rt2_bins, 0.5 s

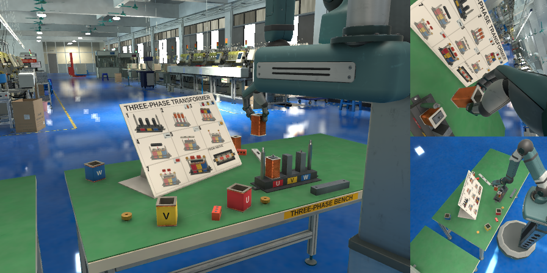R 444 -149 232, 1 -33 -94, 100 5 0, 34, tips 16 19 124, 22 68 125, 5 68 125. Base. Camera -301 635 416, 78 -59 -23, -61 -79 -1

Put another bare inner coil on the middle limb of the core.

0 90 73 95 127 127 87 203 128 128 128 128 128 128 128 128 128 128 128 128
